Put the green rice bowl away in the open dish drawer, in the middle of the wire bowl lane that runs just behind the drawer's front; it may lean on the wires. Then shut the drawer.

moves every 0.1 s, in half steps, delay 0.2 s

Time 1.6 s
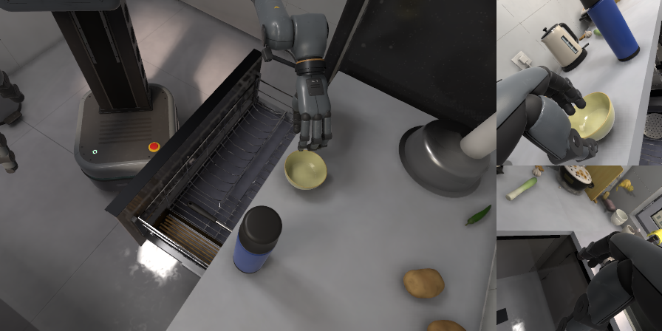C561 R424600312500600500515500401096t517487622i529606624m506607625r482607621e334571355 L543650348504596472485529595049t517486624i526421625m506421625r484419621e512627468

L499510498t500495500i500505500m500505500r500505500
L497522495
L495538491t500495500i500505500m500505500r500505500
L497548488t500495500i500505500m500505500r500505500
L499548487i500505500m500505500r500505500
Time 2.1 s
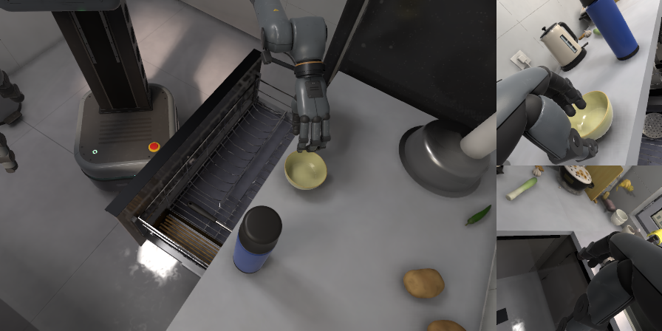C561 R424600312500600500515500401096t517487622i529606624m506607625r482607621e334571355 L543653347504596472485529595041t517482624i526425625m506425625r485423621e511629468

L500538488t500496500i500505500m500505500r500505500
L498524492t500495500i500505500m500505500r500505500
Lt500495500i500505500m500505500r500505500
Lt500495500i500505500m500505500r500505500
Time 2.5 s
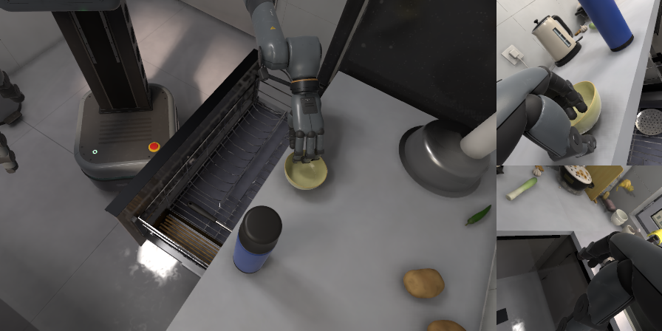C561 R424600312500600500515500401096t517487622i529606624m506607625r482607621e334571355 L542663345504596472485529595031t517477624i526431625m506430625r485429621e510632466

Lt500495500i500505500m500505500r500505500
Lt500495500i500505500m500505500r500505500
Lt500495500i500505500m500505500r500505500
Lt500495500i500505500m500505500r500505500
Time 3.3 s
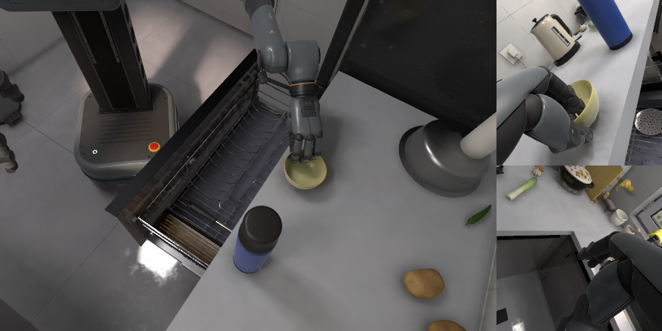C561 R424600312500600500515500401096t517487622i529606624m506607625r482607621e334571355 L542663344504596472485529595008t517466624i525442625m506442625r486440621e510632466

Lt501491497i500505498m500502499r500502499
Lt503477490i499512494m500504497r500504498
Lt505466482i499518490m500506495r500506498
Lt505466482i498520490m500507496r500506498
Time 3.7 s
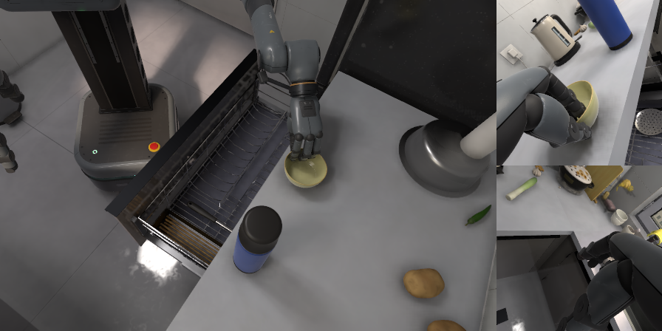C561 R424600312500600500515500401096t517487622i529606624m506607625r482607621e334571355 L542663344504596471485529595000t517463624i524445625m506447624r487444621e510632466

L500490500t504467482i498521489m500508496
L500476500t504467483i498522490r501507497
L499460503e510478506
L498448508500502500500
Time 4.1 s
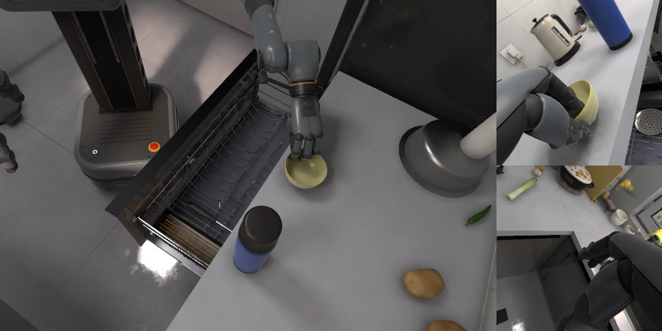C561 R424600312500600500515500401096t517487622i529606624m506607625r482607621e334571355 L542662344504596472485529595000t517460623i524445625m506448623r487444622e511631466

L488446528500506500500
L476452555500512500500
L466466577501522502500
L462486589501530502500
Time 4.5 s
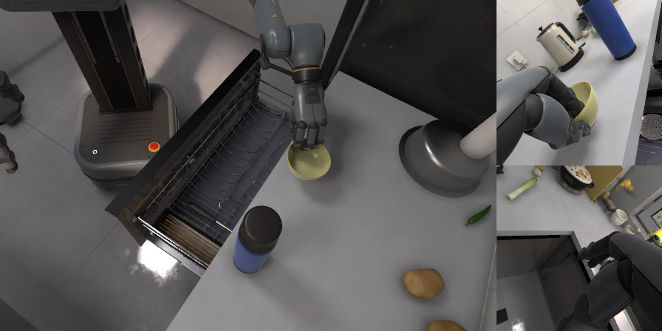C561 R424600311500600500515500401096t517487622i529606624m506607625r482607621e334571355 L540652349503596472488529595000t517460623i524445625m506448623r487444622e511626472

L462500594502536503500
L462504594504538502500
L461510592504538502500
L460520590504538502500i498522489m500506497
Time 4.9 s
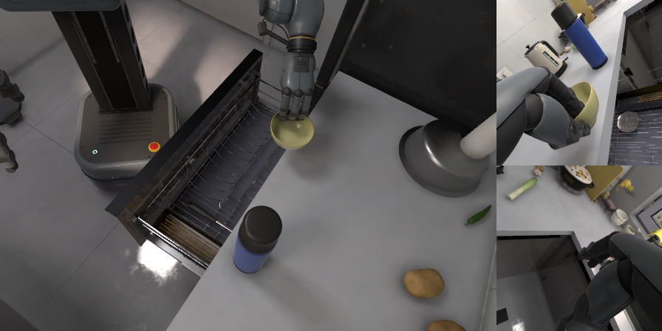C561 R424600312500600500515500401096t517487622i529606624m506607625r482607621e334571355 L532649368496596472509528596000t517460623i524445625m506448623r487444622e503627486

L463538584505538504500
L469558574505538504500
L474574559502538503500
L478586545502538503500
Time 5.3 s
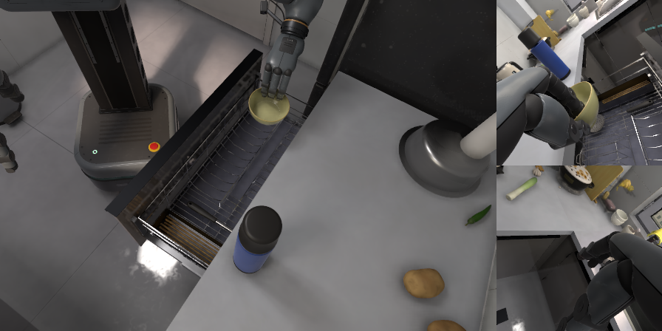C561 R424600312500600500515500401096t517487622i529606624m506607625r482607621e334571355 L524655387488597477535526590000t517460623i524445625m506448623r487444622e495630493

L483596531505538504500
L489600520504536502500
L491602512503528501500
L492604507503518501500e507518473
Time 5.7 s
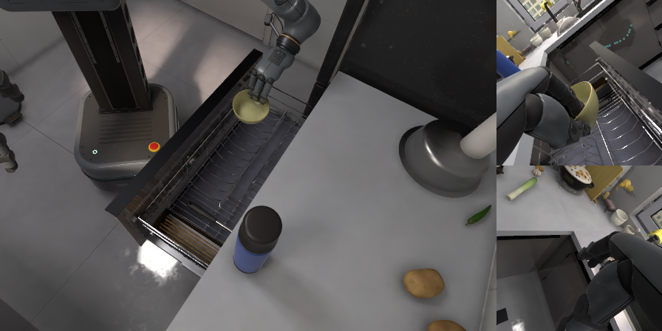C561 R424600312500600500515500401096t517487622i529606624m506607625r482607621e334571355 L519674396480597483558525577000t517460623i524445625m506448623r487444622e494634491

L493600504503510501500
L495592503500504500500
L495574503
L497550502
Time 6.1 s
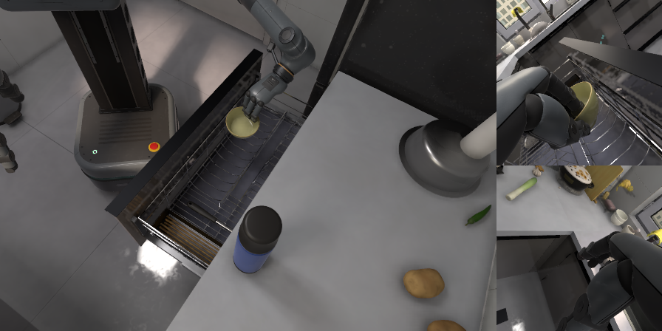C561 R424600312500600500515500401096t517487622i529606624m506607625r482607621e334571355 L518697397477597487567525570000t517460623i524445625m506448623r487444622e494640485

L498528501t503468483r501508496
hold
L501500502
hold
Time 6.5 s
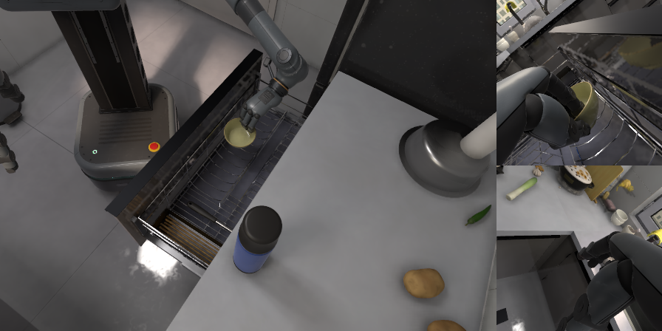C561 R424600312500600500515500401096t517487622i529606624m506607625r482607621e334571355 L517707398478597487567525569000t517460623i524445625m506448623r487445621e493642483

hold
hold
L500514500502500496500
L499528498505502493500
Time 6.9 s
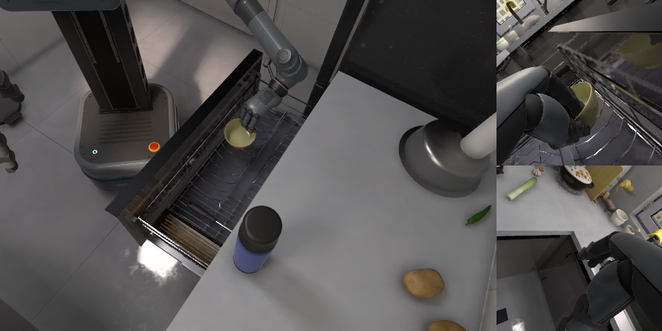C561 R424600312500600500515500401096t517487622i529606624m506607625r482607621e334571355 L517707398478597487567525570000t517460623i524445625m506448623r487445621e493642483

L497542499510502485500
L497552499512502481500
L497546499508502486500
L499534498503502494500
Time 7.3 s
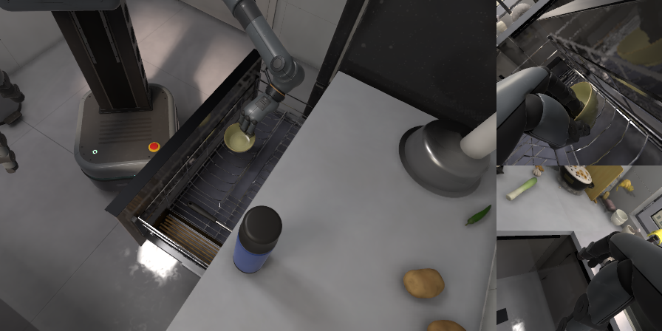C561 R424600312500600500515500401096t517487622i529606624m506607625r482607621e334571355 L517716398487599494570514570000t517460623i524445625m506448623r487445621e493643482

L500526500
L500522500
hold
hold
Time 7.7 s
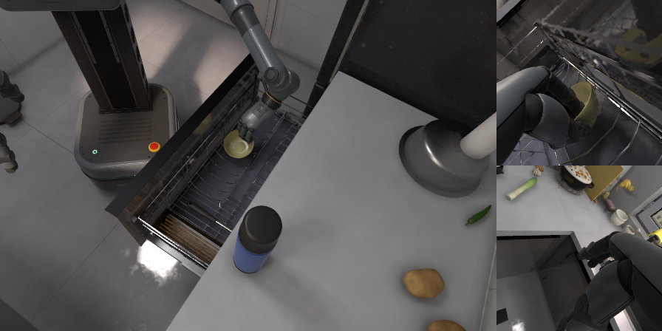C561 R424600312500600500515500401096t517487622i529606624m506607625r482607621e334571355 L517722398490599495571511569000t517460623i524445625m506448623r487445621e493645480

hold
hold
L500502500502500499500t501483493i499512495m500503499r500504498
Lt500499500i500501500m500501500r500501500
Lt500501500i500499500m500499500r500499500
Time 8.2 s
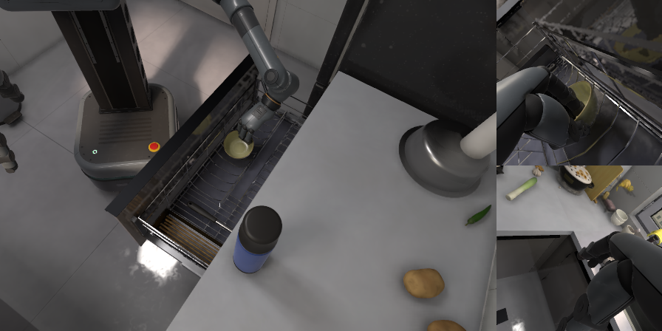C561 R424600312500600500515500401096t517487622i529606624m506607625r482607621e334571355 L517723398490599495571511570000t517460623i524445625m506449623r487445621e493645480

Lt500501500i500498500m500498500r500498500
Lt500501500i500498500m500497500r500497500
Lt500501499i500497500m500497500r500497500
Lt500508499i501491499m500491500r499491500
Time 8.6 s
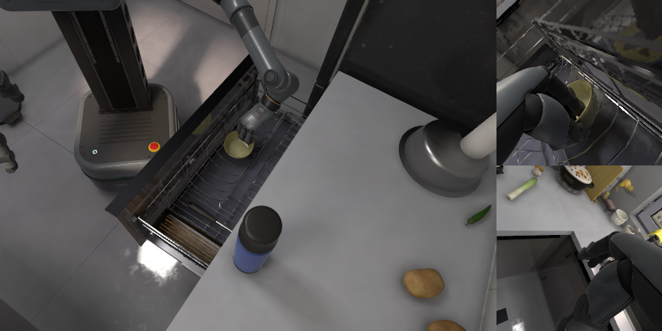C561 R424600312500600500515500401096t517487622i529606624m506607625r482607621e334571355 L517723398490599496571510570002t517463624i524443625m506447623r487443621e493645480

Lt500513500i501485499m500486501r499488500
Li501488499m500487501r499491500
Li501494500m500491501r499494500
hold
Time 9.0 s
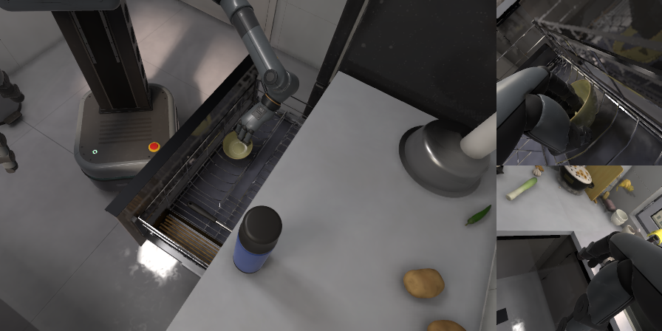C561 R424600312500600500515500401096t517487622i529606624m506607625r482607621e334571355 L517723398490599496571510570021t517472623i525433624m506436624r486433621e493645480

Lr500499500
Li500501500
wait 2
L500482500
L499462498
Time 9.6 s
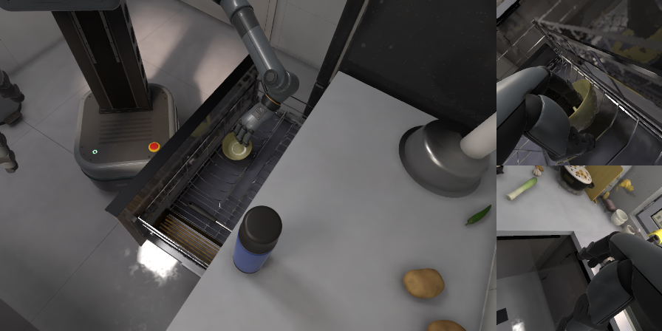C561 R424600312500600500515500401096t517487622i529606624m506607625r482607621e334571355 L517723398490599496571510570031t517477624i526430624m506430625r485430621e493645480

L495440491
L488424479
L476420458500498500500e516480507
L464426438500496500500e519488493
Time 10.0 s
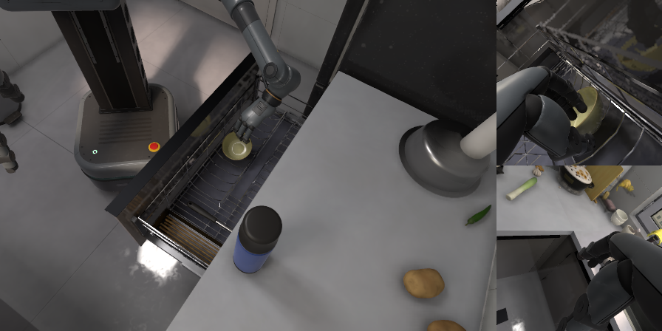C561 R424600312500600500515500401096t517487622i529606624m506607625r482607621e334571355 L517713397491599496571510570031t517477624i526430624m506430625r485430621e494641483

L457436426500490500500e515498482
L453442419500484500500e512504477
L453444419498476501500
L451446420498470501500
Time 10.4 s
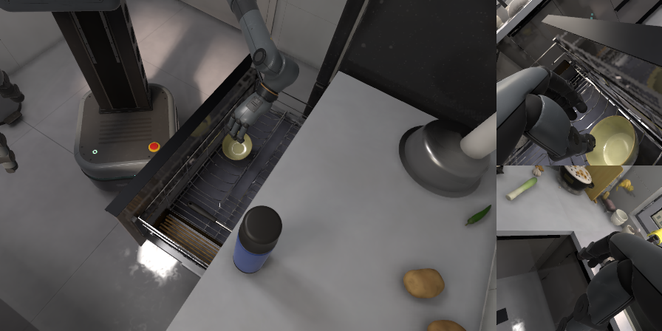C561 R424600312500600500515500401096t517487622i529606624m506607625r482607621e334571355 L508698383491599496567509573031t517477624i526430624m506430625r485430621e498640480

L452448421500464500500
L454448420500462500500
L452448421500462500500
L449448423500462500500
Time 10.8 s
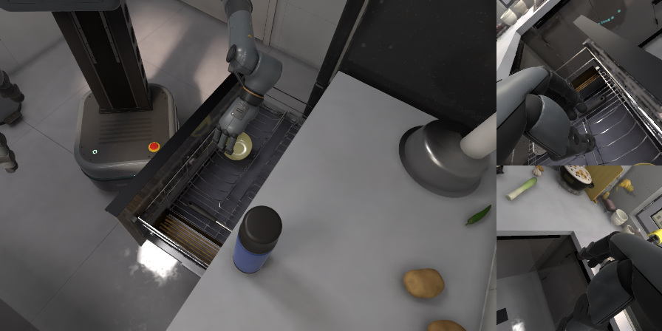C561 R424600312500600500515500401096t517487622i529606624m506607625r482607621e334571355 L498686365492600494548509587031t517477624i526430624m506430625r485430621e500643473

L439452431498462501500e489534444
L430458439498460501500e478542441
L416468451500460500500e470542441
L405480467500462500500e462544446
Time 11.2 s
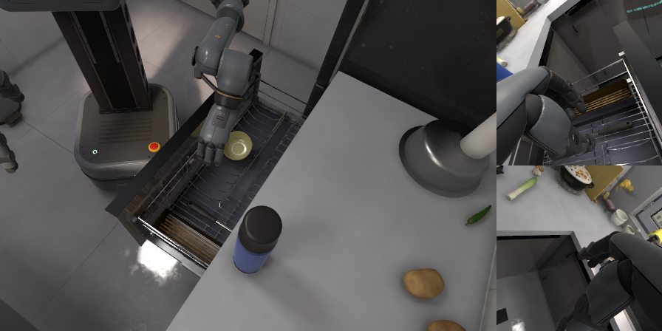C561 R424600312500600500515500401096t517487622i529606624m506607625r482607621e334571355 L488676351493600493526509596031t517477624i526430624m506430625r485430621e499647464

L400492486499462498500e451544459
L397502502499462498500
L398510515500462500500
L400518523500462500500
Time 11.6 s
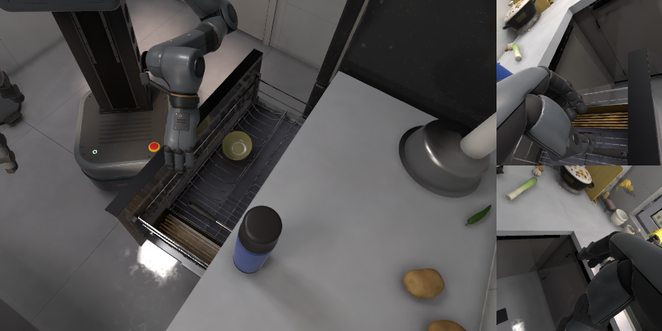C561 R424600312500600500515500401096t517487622i529606624m506607625r482607621e334571355 L465672343496600492493508599031t517477624i526430624m506430625r485430621e488659451

L399522526500462500500
L401526525500464500500
L406538522500466500500
L416554519500470500500
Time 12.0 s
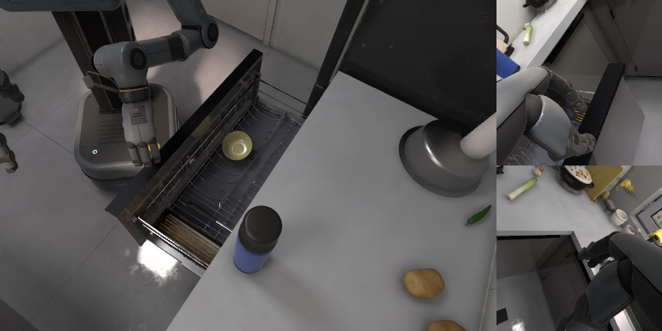C561 R424600312500600500515500401096t517487622i529606624m506607625r482607621e334571355 L445675348498600491468508595031t517477624i526430624m506430625r485430621e476665449

L440570512500480500500e463508503
L466580506502488499500e485502506
L488568500500494500500
L501546497
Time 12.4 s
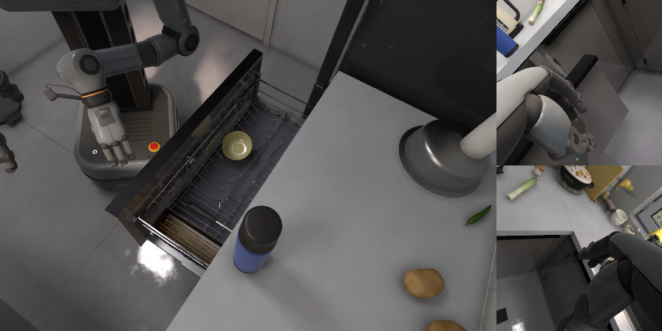C561 R424600312500600500515500401096t517487622i529606624m506607625r482607621e334571355 L427689352500600491448508585031t517477624i526430624m506430625r485430621e463669448

L503522498500500500500
hold
hold
L514500492
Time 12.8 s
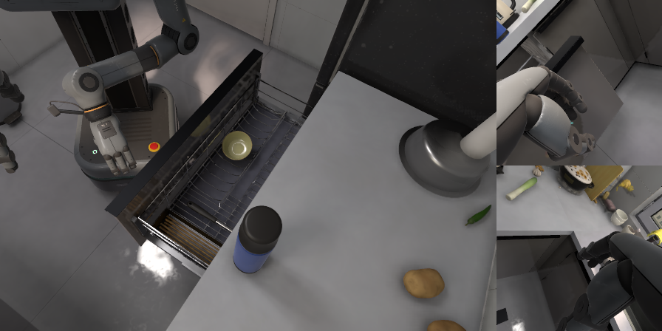C561 R424600312500600500515500401096t517487622i529606624m506607625r482607621e334571355 L426697351501600491446508584031t517477624i526430624m506430625r485430621e463669449

L529500483499500498500
L541500474498500497500
L545502469496500493500
L549504469493500488500
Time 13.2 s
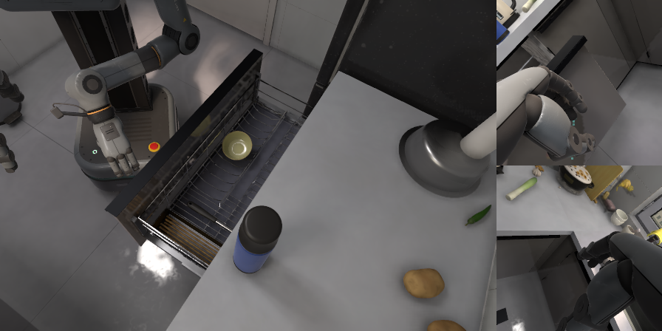C561 R424600312500600500515500401096t517487622i529606624m506607625r482607621e334571355 L429697350501600491446508584031t517477624i526430624m506430625r485430621e464668448

L561506465489500485500r500495500
L568506458487500482500
L575506454485500479500r499493500e539488480
L580506451485500479500e543486478
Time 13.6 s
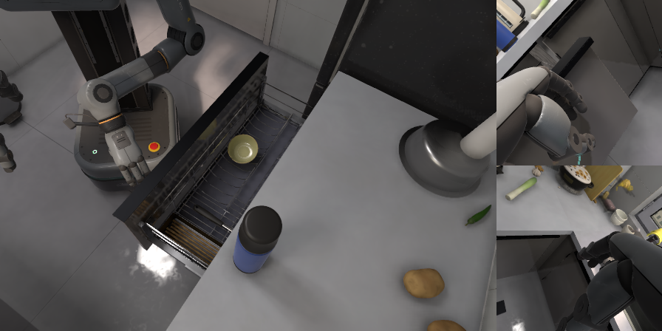C561 R424600312500600500515500401096t517487622i529606624m506607625r482607621e334571355 L441699342511598485448519583031t517477624i526430624m506430625r486434621e471667446

L584506449484500477500r499493501e538486478
L585506446484500477500r499493501e533484476
L583506447484500477500e530484476
L584506449484500477500e529484474
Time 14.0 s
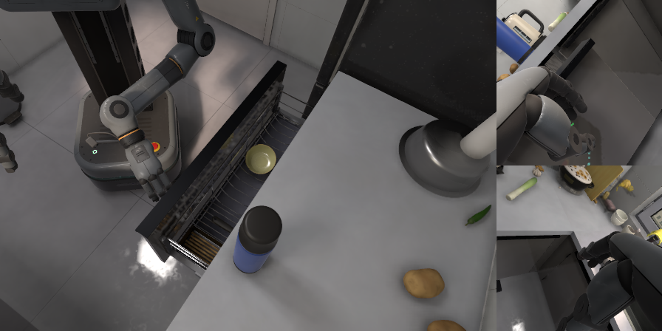C561 R424600312500600500515500401096t517487622i529606624m506607625r482607621e334571355 L458701331528593474452536580031t517477624i526430624m506430625r485430621e478664441

L584506449487500477500e527484471
L586502448491500484500r499494500e526482469
L583498447493500492500e524482470
L575496454495500496500e521482472
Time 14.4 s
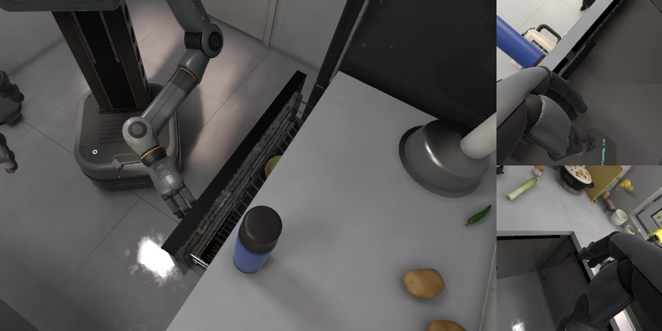C561 R424600312500600500515500401096t517487622i529606624m506607625r482607621e334571355 L474702321541585466458550576031t517477624i526430624m506430625r485430621e483662437

L565496460
L551496468
L539496475
L531498482r500498501
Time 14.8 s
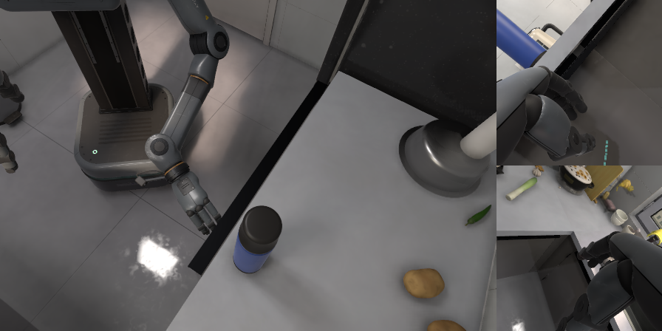C561 R424600312500600500515500401096t517487622i529606624m506607625r482607621e334571355 L491702311545582464461555574031t517477624i526430624m506430625r485428621e487658429

L526498485
L516500491r500502500
Lr500504500
Lr500504499
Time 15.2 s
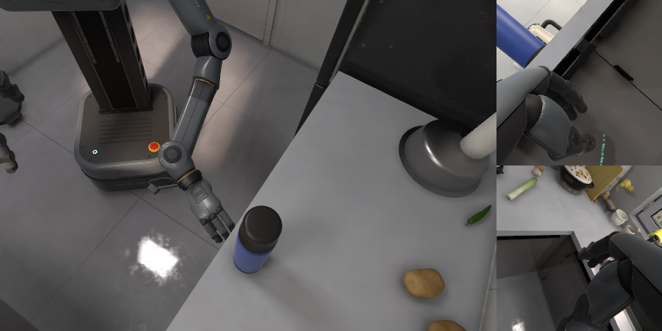C561 R424600312500600500515500401096t517487622i529606624m506607625r482607621e334571355 L498702307545582464461555574031t517477624i526430624m506430625r485425622e488656427

hold
hold
hold
L484498509t500505500i501494500m500494500r500494500
L469494518t500511500i501489500m500488500r499489500
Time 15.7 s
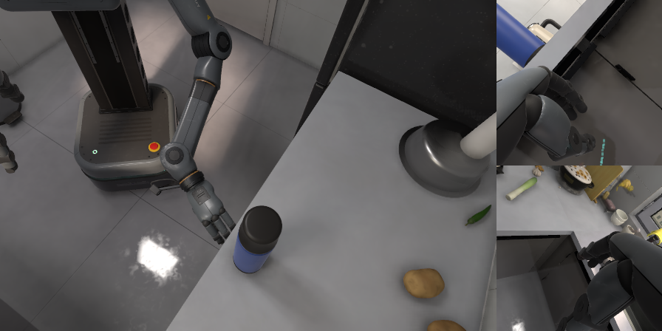C561 R424600312500600500515500401096t517487622i529606624m506607625r482607621e334571355 L498702306545582464461554574031t517477624i526430624m506430625r485430621e488656427

L449490532t500516500i502484500m500484500r499486501
L435486543t500513500m500488500r499488500
L426484548m500493500e489514529
L427486545i500497500
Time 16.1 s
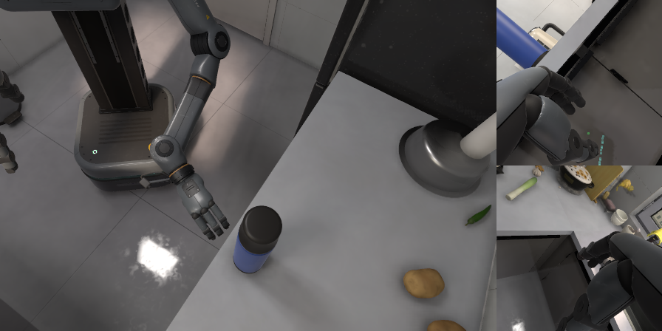C561 R424600312500600500515500401096t517487622i529606624m506607625r482607621e334571355 L487700313545582463461555574059t517491624i527415624m506415625r484416621e486659432

L444488535
L463492524
L484496512
L495500503
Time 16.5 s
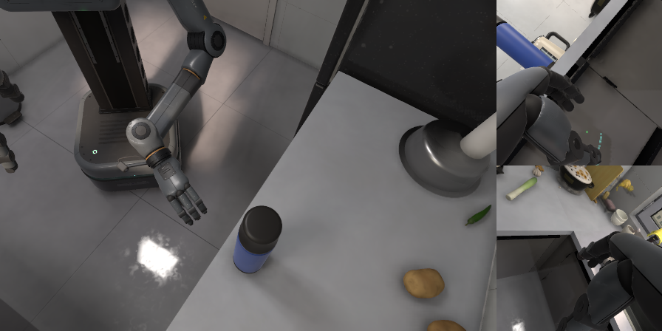C561 R424600312500600500515500401096t517487622i529606624m506607625r482607621e334571355 L475697321545582464461555574065t517494624i527413625m506413625r484413621e484661437

hold
hold
hold
hold
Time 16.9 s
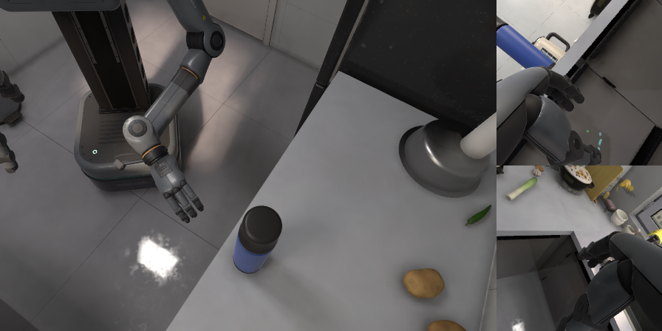C561 R424600312500600500515500401096t517487622i529606624m506607625r482607621e334571355 L474697321545582464461554574065t517494624i527413625m506413625r484413621e483661437

hold
hold
hold
hold
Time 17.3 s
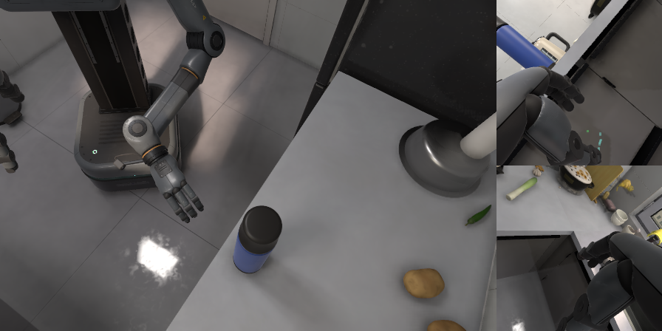C561 R424600312500600500515500401096t517487622i529606624m506607625r482607621e334571355 L474697321545582464461554574065t517494624i527413625m506413625r484413621e483661437

hold
hold
hold
hold
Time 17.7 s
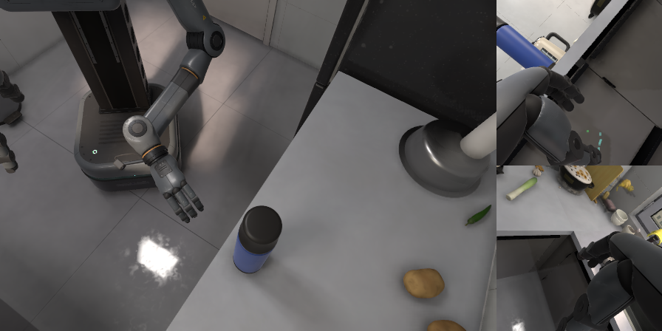C561 R424600312500600500515500401096t517487622i529606624m506607625r482607621e334571355 L474697321545582464461554574065t517494624i527413625m506413625r484413621e483661437

done
